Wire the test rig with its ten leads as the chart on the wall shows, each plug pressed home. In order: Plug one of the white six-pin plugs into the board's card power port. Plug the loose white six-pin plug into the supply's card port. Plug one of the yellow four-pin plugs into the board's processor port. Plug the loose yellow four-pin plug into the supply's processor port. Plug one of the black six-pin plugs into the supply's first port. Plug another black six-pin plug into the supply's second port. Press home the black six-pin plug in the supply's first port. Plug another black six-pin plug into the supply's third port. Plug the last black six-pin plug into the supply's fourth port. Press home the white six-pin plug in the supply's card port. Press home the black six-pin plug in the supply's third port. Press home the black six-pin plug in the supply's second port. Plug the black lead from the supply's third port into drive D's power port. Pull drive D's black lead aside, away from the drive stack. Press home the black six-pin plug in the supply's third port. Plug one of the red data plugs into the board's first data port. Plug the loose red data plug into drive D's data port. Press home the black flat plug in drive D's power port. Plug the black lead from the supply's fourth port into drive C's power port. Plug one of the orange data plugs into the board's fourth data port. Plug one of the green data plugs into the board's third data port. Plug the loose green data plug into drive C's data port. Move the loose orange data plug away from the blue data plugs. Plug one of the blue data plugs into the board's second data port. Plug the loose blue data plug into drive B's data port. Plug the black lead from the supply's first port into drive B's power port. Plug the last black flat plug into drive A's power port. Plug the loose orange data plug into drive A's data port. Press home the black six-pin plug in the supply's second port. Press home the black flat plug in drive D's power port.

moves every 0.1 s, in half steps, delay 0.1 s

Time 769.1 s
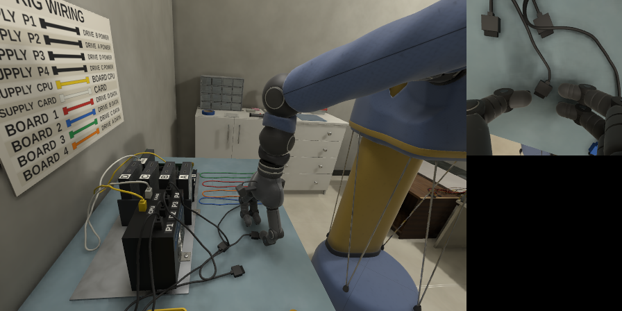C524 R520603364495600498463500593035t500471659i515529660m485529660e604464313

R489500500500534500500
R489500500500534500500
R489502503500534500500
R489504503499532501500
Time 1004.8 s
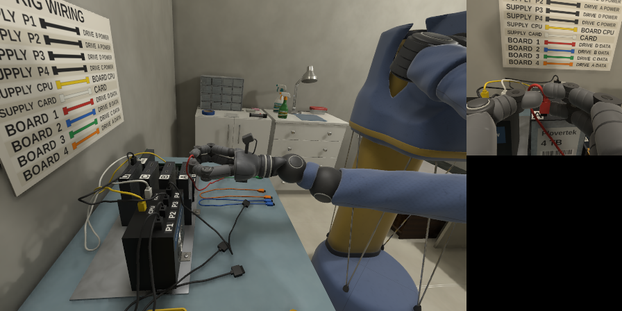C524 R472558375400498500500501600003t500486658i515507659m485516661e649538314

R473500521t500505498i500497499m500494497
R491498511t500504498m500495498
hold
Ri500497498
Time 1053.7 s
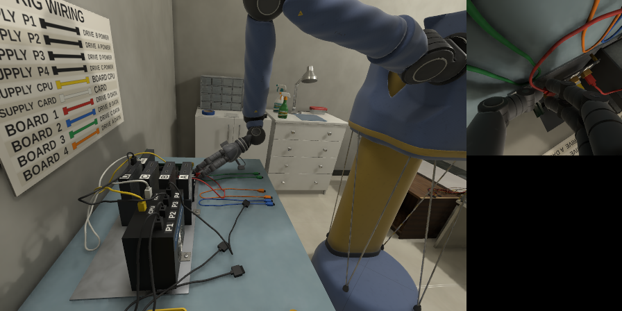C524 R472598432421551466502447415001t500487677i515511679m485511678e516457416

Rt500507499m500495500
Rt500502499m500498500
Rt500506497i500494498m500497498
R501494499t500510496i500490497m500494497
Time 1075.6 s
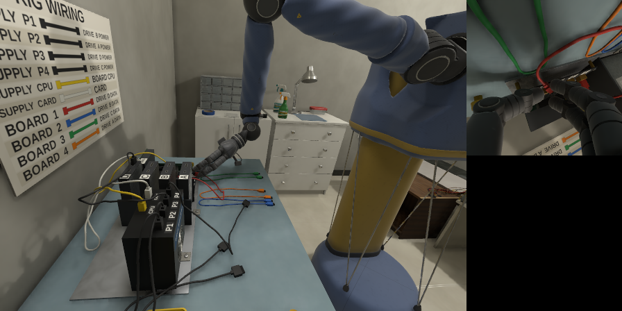C524 R471596433425550457523459412007t500489672i515518678m485518678e515458421

R499500499500500500500
Rt500460510
Rt500463508
hold
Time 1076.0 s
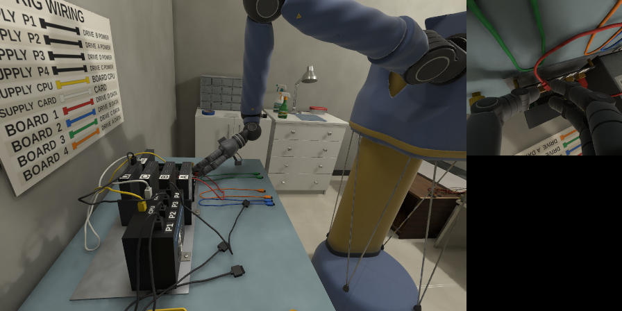C524 R471595432424549457524460411015t500481676i515518678m485518678e515458420

hold
R499510504t500470506
R499508504t500471506
R497508506t500472505
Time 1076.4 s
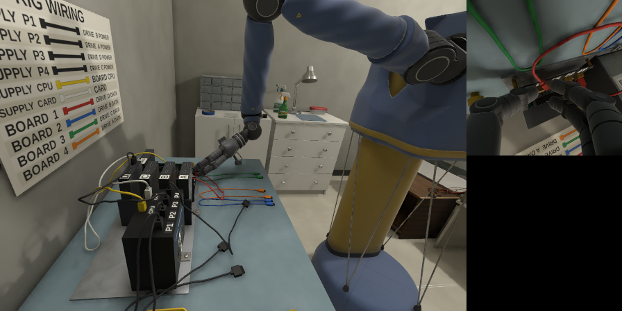C524 R471594432425550457524460412017t500479677i515518678m485518678e516457420

Rt500474505
Rt500476504
Rt500477504
R499510504500500497500t500491503m500499500
R497508500499500490500t500503500i500498500m500497499
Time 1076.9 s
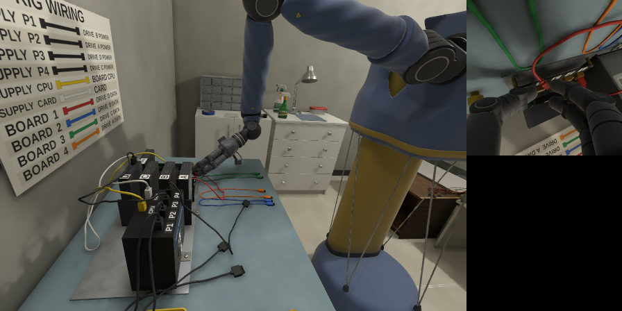C524 R471594432425550457524459412018t500478677i515518678m485518678e516457420

R496506496497502483500t500508498i500496499m500495498
R496508490496502479500t500509497i500494498m500494498
R496508487496502479500t500498501i500499500m500501500
R500506492497500486500t500493503i500502501
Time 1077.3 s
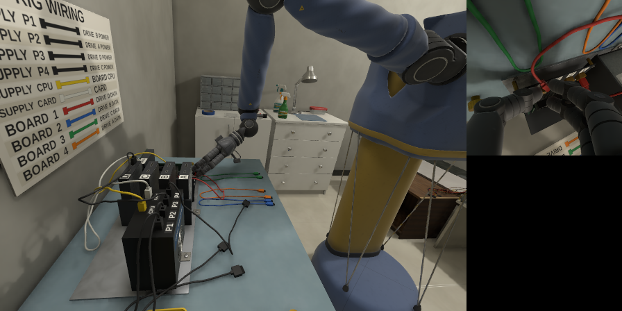C524 R470595432429556457519456412004t500488674i515515677m485514677e517452416

R503504497t500490504m500503501
Rt500489505
Rt500488505
Rt500487505
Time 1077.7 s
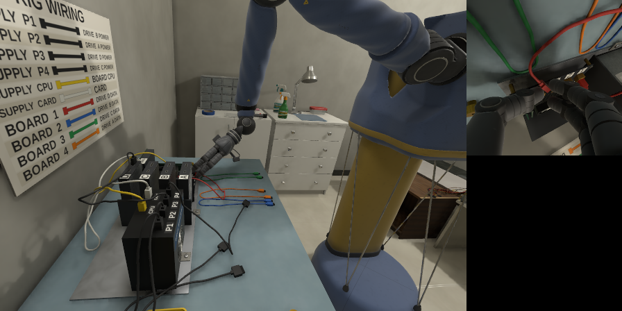C524 R469595431432559456517454413006t500488674i515516678m485516678e519449414

Rt500486505
Rt500495504i500496500m500497500
R501510501t500499503i500495500m500496500
R501512501t500500502i500495500m500496500
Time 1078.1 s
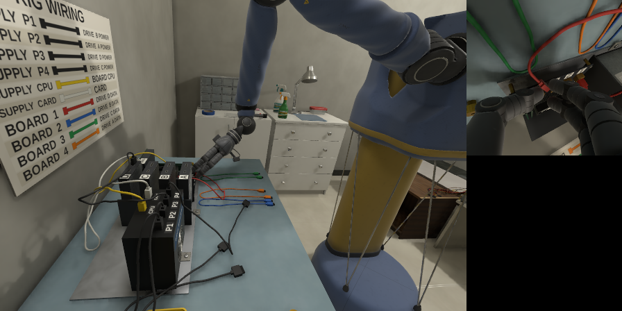C524 R470595431432559456517454413004t500489675i515515678m485515678e519449414

R503512500t500496502i500499500m500496500
R503512500i500500499m500496500
Rm500496500
Rm500496500
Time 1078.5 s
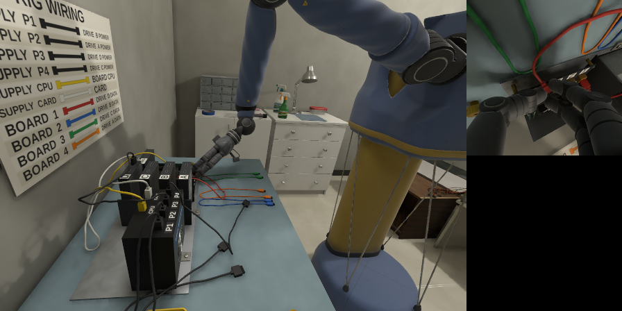C524 R469596431432559456517454413000t500493673i515516679m485510678e518450415

Rt500496503i500495499m500500499
Rt500499501i500493498m500498498
Rt500501500i500492497m500497498
Ri500492497
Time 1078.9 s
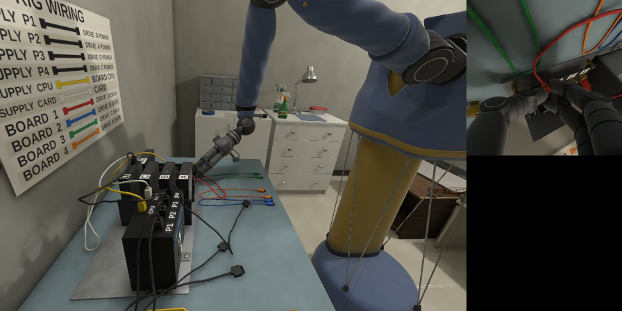C524 R469596431432559456516454413000t500494673i515515678m485508677e518450415

hold
Rt500499501
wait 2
R506502497
R504498499
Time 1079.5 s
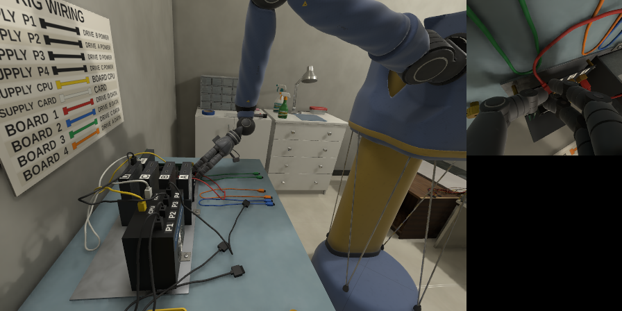C524 R469596431433559456516454413000t500494673i515515678m485507676e518450415

R504494499
R503492500
R503492500
Rt500500501i500496499m500501500
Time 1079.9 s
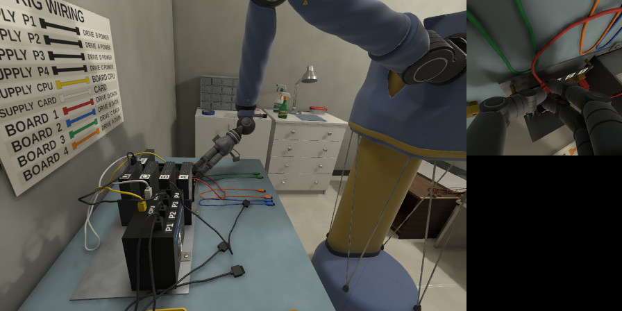C524 R469595431433560456516454413000t500492674i515514678m485507676e519449414

Rt500499501i500498499m500502501
hold
hold
hold
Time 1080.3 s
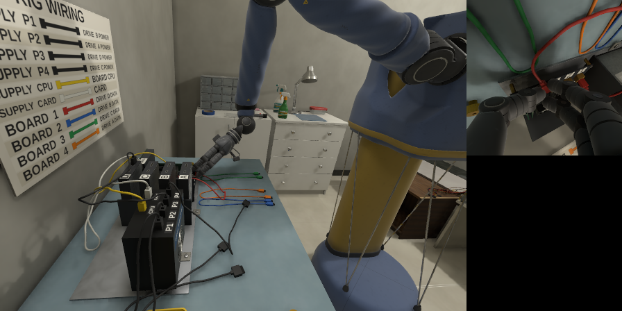C524 R470595431433560456516454413000t500491675i515514678m485508677e519449414

R501490501t500501500i500498500
R501484501
R501486501
Rt500502499i500497499m500499500
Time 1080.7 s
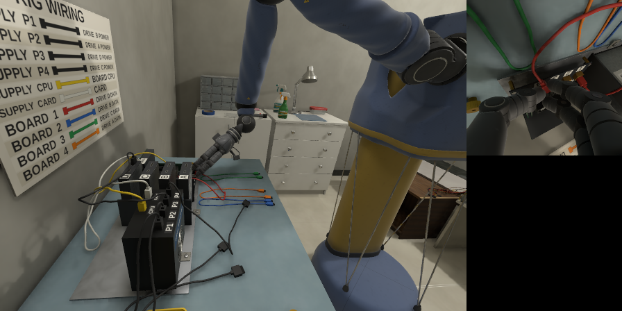C524 R469593431433560456516454413000t500491675i515514679m485508677e519448413

hold
hold
hold
R503486503504510490500
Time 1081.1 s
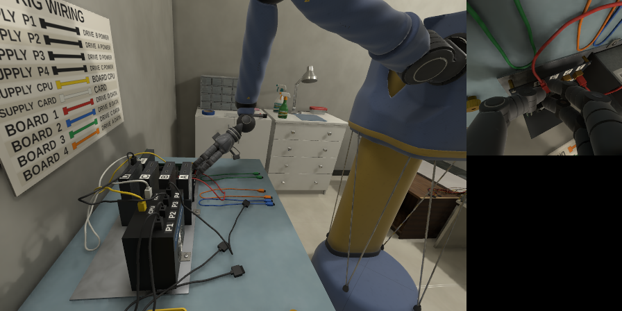C524 R469593431433560456516454413000t500491675i515514679m485507677e519448413

R504474504507518482500
R504468504510522479500t500502499
R503472509510524476500t500503499m500499500
R493476513509524475500t500504498i500496499m500499499
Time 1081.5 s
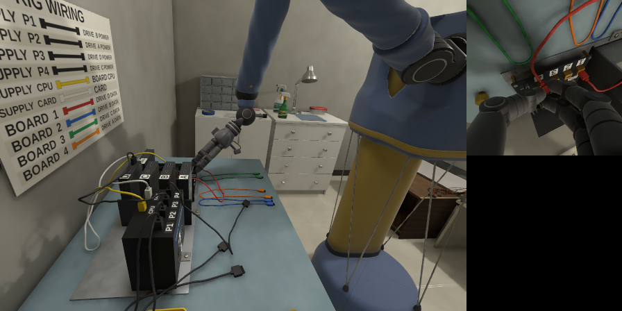C524 R470589432436569467500457410000t500491675i515514679m485507677e526437404

R486480517507524473500t500504498m500498499
R480480522506522475500t500505498i500495498m500498499
R477482522505522476500t500505498i500494498m500497499
R477490520503516483500
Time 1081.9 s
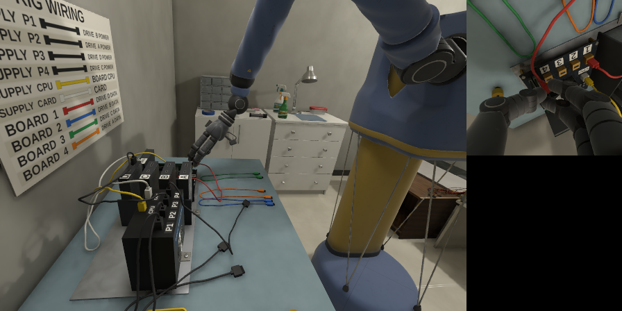C524 R466586436445581480478462410000t500492674i515514679m485507677e534426393

R477496514503508492500
R480500511501504496500t500504499i500495499m500499500
R482502507t500501499i500497499m500501500
Rt500501500
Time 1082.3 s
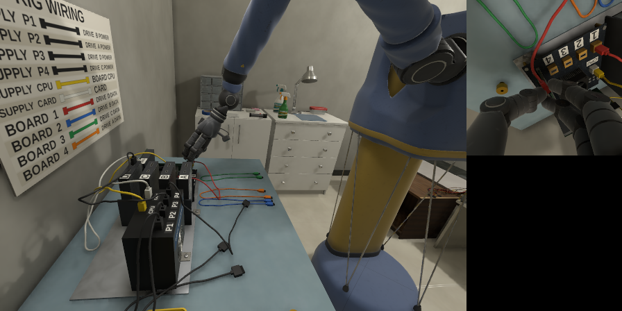C524 R461586438450585484470465411000t500492675i515514679m485506677e535426391

R499498504m500501500
R503496503501500501500t500501500
hold
R501498501
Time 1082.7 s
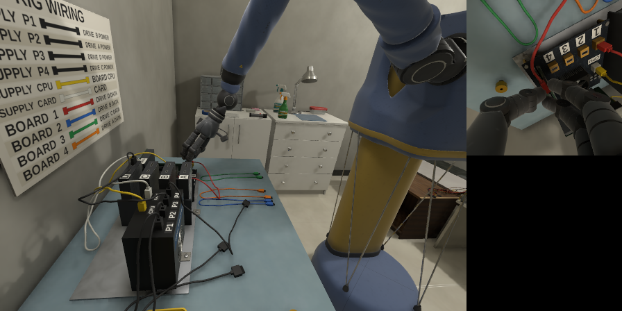C524 R460586438450585484470466411000t500492675i515514679m485507677e535426391

hold
hold
hold
R501496504
hold
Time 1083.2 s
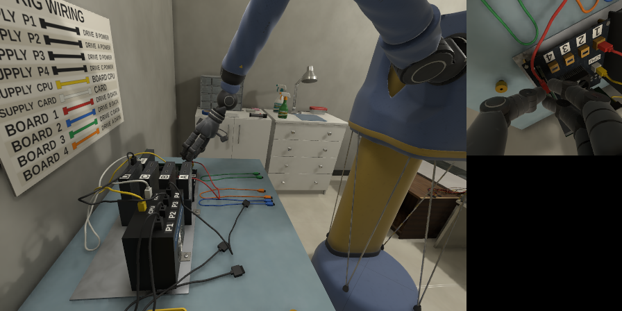C524 R460586438449585485470466411000t500492675i515514679m485507677e535426391

hold
hold
R501500501
R501504501
R501504501
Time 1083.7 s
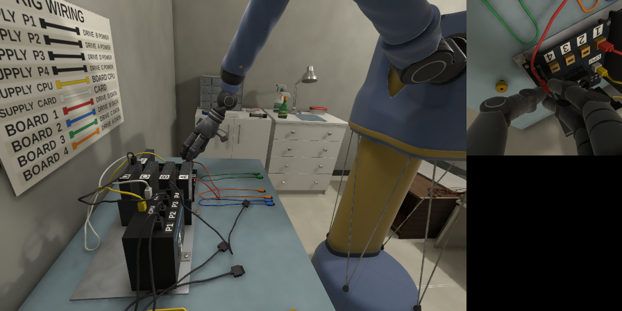C524 R460587439449585485470466411000t500492675i515514679m485507677e535427391

R503502503
R503500503
hold
R501500501t500502499i500496499m500499500
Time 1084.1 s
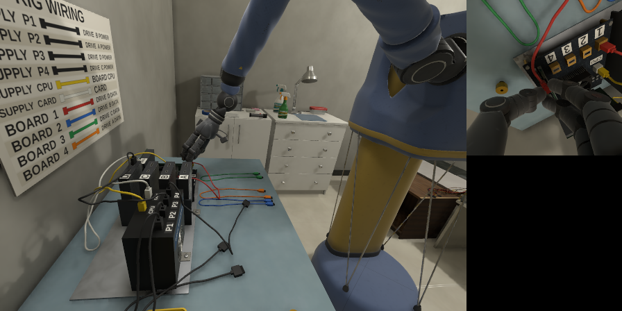C524 R460587439449585484470466411000t500492675i515514679m485507677e534427391

Rt500503499m500498500
Rt500504498i500495498
R504500501
R504502501t500503499
R506504503t500501500i500496499m500499500
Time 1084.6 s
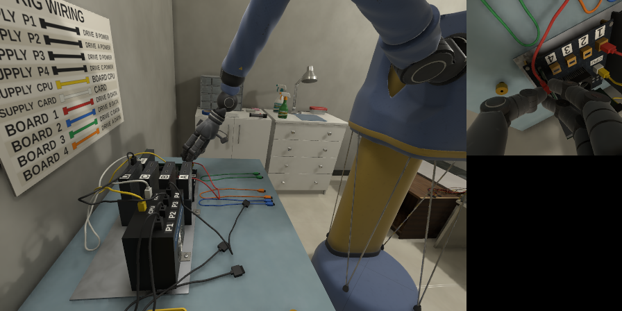C524 R460588439449585484470466411000t500493674i515514679m485507677e534427391

R506504503i500495499
R507506502
hold
R504502501
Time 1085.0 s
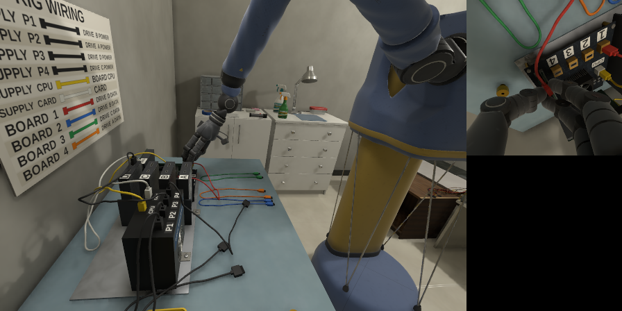C524 R461589439449585484470466411000t500492675i515515679m485507677e534428392

hold
hold
hold
R506502503498502513500
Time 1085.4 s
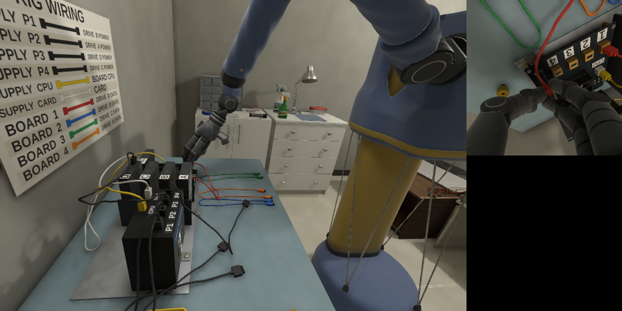C524 R461589439449585484470466411000t500493675i515515680m485507677e534428392

R507502504497504528500
R508502503497504534500
R508502503497504534500
R506504503497504534500
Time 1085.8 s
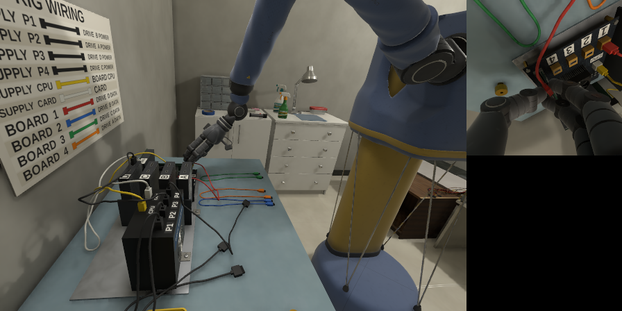C524 R462589439434573484475459412000t500492675i515515680m485507677e532430393

R507504504498504535500
R507504502498504535500
R506504503498504535500
R506504503498504538500
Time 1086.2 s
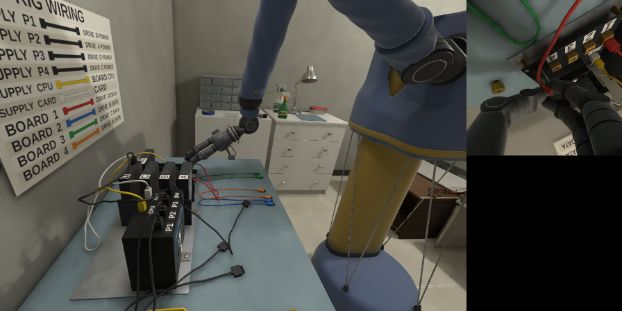C524 R462589439418555485484452414000t500493675i515515680m485507677e528436398

R506504503498504538500
R506506503498504535500
R504504501500504534500
R503502503500502523500
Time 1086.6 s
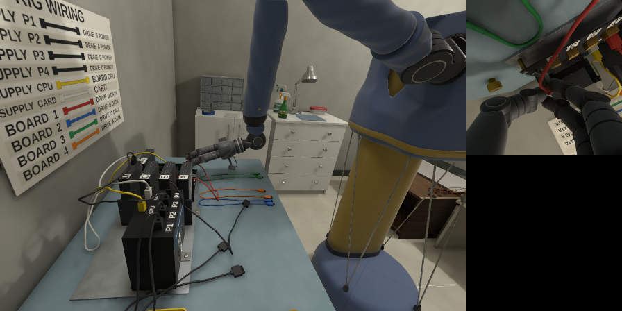C524 R463590439406532488494449414000t500493675i515516680m485507677e522448404

hold
hold
hold
R501492504t500504498i500492497m500498499
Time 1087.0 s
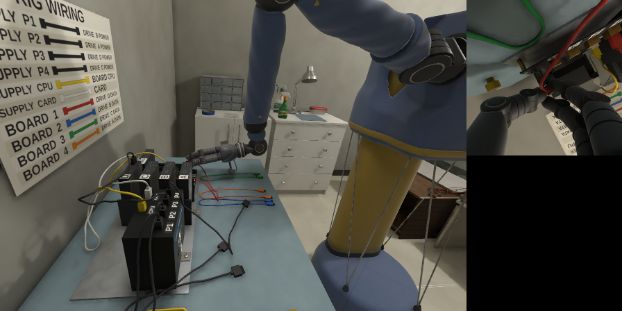C524 R463590439404526488497448414000t500493675i515515680m485507677e520454403

R501484501501502499500t500506497i500490496m500496498
R501482499501502496500t500505498i500492497m500497499
R504484499502500493500t500502499i500495498m500499499
R504486501502500493500t500501500
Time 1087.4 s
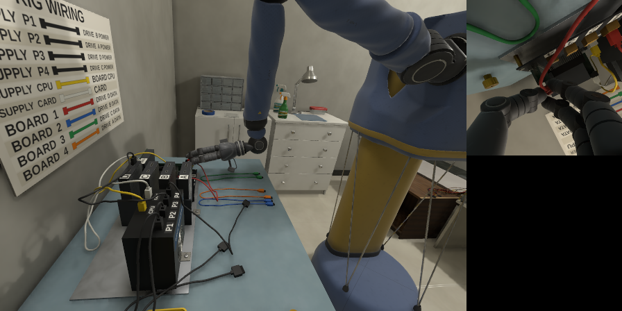C524 R463588438405528489495449414000t500493675i515514679m485506677e520449407

R506490503503502494500
R506494503502502493500
R506494503502500493500i500496499
R504492499502500493500e504470533
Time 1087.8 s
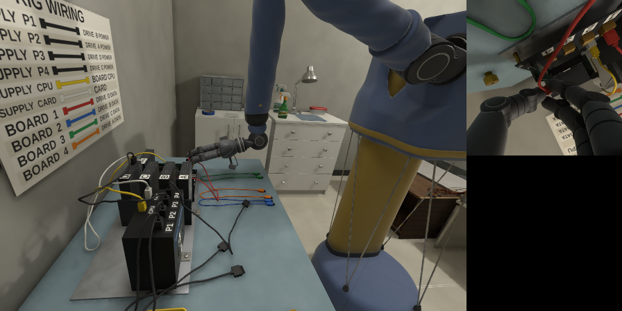C524 R463587438406533490492451413000t500492675i515514679m485506677e521441416

R504492499502502493500e505466534
R504490501502502493500t500503499i500495498m500499500e505466534
R504488501503504489500e511456537
R504486496506504477500t500502499e524432530
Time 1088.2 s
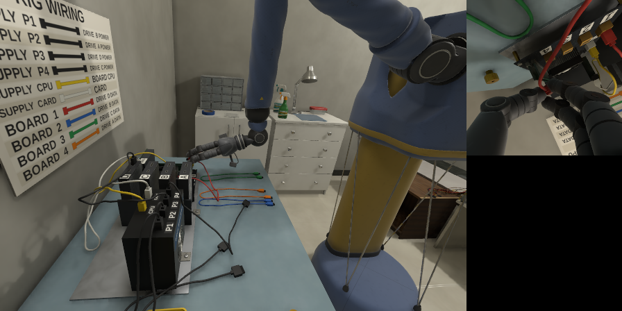C524 R464586438408538492488453413000t500492675i515514679m485506677e522434420

R503482492507506468500t500504498e537422500
R500482489509508463500t500505498i500494498m500498499e544428457
R497486486509510463500m500497499e548444423
R496488484508510462500t500506497i500493497e551458406
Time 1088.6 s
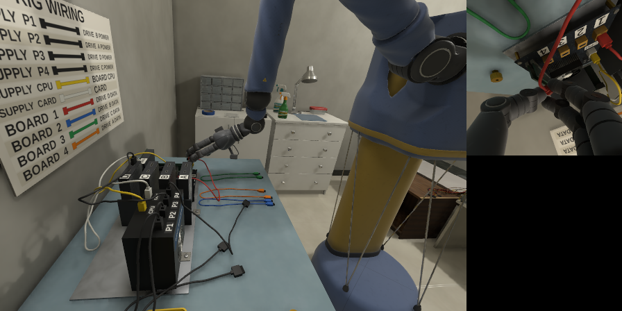C524 R464583436418557498475461411000t500493675i515514679m485506677e530419419

R496490484506510460500t500507497i500492497m500496499e551472397
R496490484505508462500e548486397
R497490483503508460500m500496498e539496414
R497492486503508460500i500491497e525494454
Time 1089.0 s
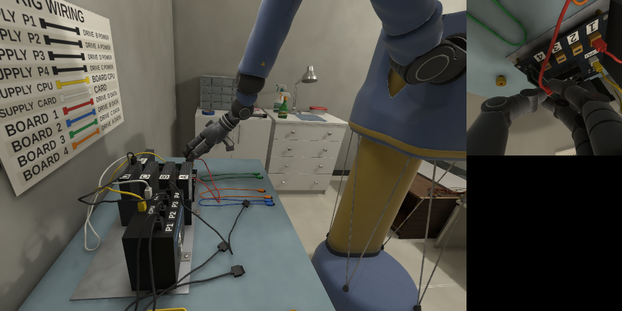C524 R463583433437577506460474412000t500493675i515514679m485505677e541411398

R496492487500506460500e509492492
R494494489498506460500e496496513
R494496489496506462500e487504521
R493500487496508462500e480512528
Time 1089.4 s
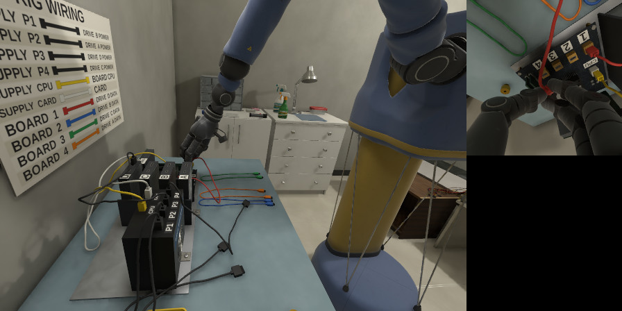C524 R463582429461592508450487414000t500493675i515514679m485505677e545408393

R492502489496508462500e471522534
R490504490495506463500e464536524
R492506491493506465500e460550511
R492508494493508465500e454554528
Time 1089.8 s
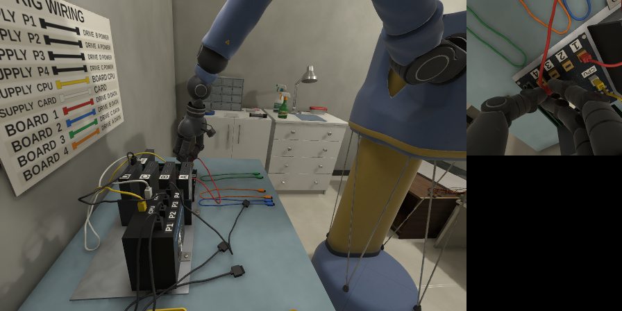C524 R462584426488599507443499418000t500493675i515514679m485505677e542410397

R490508493492508463500
R490510493492508463500
R490512496492506463500
R490512496492506463500
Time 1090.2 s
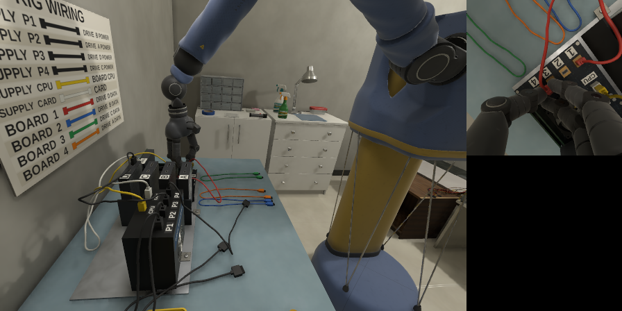C524 R460586425515599503440511421000t500493675i515514679m485505677e533419406

R493510493492506469500
R497506497495504483500
hold
Rt500505498i500493498m500498500
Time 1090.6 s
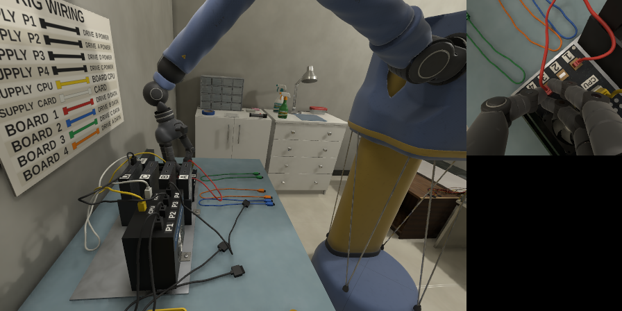C524 R459588423533594498440519422000t500493675i515514679m485505677e525429419

Rt500502499i500495498m500500501
hold
Rm500500499
R506498503497498508500t500502499e502506482
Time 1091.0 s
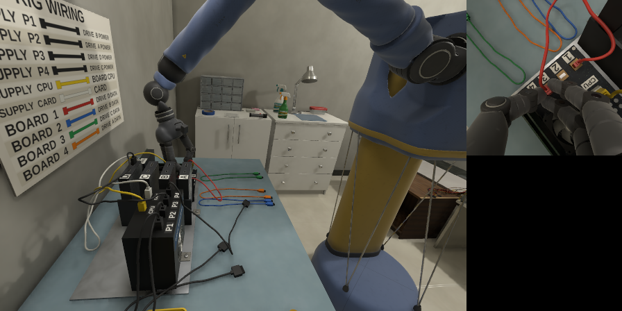C524 R459588423533594498440519422000t500492675i515514680m485506678e524429419

R516500502494494523500
R524498502491490531500m500499500e525476445
R525498503490490532500t500503499
R521500505490490532500t500504498i500494498m500498499
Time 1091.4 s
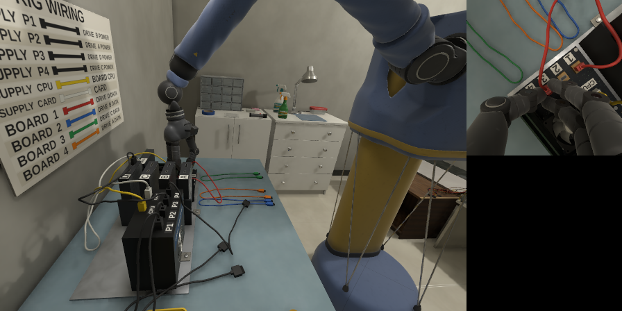C524 R462589424517598494442505419000t500492675i515514679m485506677e529424411

R520502506491490531500i500495498m500499499e516490468
R520502506490490530500t500503499e512504458
R521502505488490531500e507506468
R521506505488490528500e499506490
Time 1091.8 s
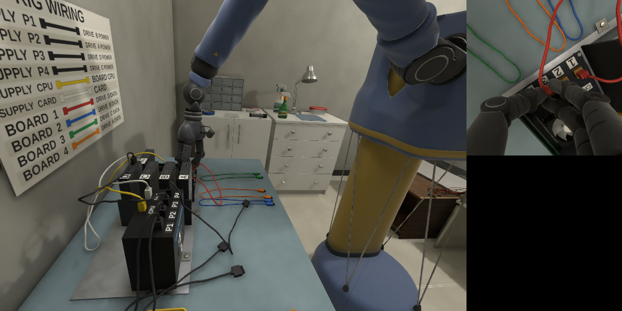C524 R465590424495599487450486415000t500493675i515514679m485506677e534420402

R520508506490492521500
R514512506493496513500t500502499m500499500
R508514503
R503508500
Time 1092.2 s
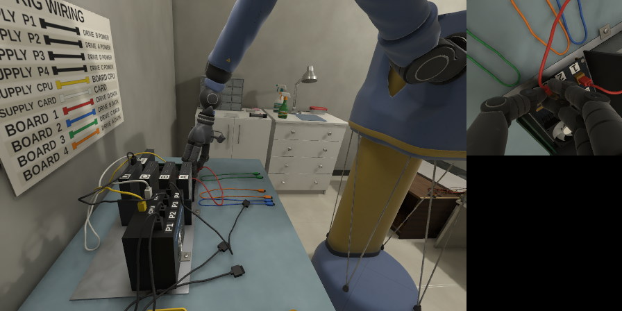C524 R468593424482596481456475414000t500492675i515514679m485506677e534419401

R501502501
hold
hold
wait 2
R499500501
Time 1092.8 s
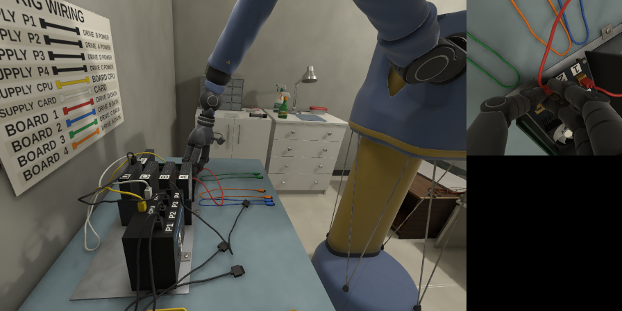C524 R468594424482596481456475414000t500492675i515514679m485506677e534420401

R496502504t500501500i500496499
R494502503m500501500
R493498501m500501501
R494494500t500502499
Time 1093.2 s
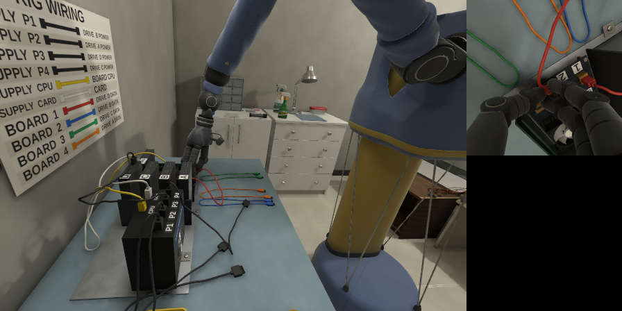C524 R467594424482597481456475414000t500492675i515514680m485505676e533421401

R496494501i500495498
R497492500t500503499
R494492500m500501500
R494492500m500499500
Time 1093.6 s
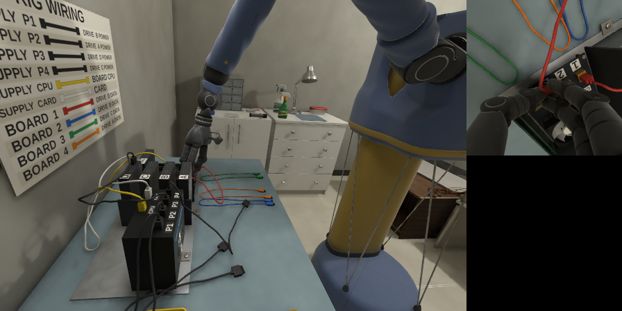C524 R466593424482597481456475414000t500491676i515513679m485506677e533421402

R496494501t500502500i500497499m500500499
R496492501t500502499
R494494500
R494494500
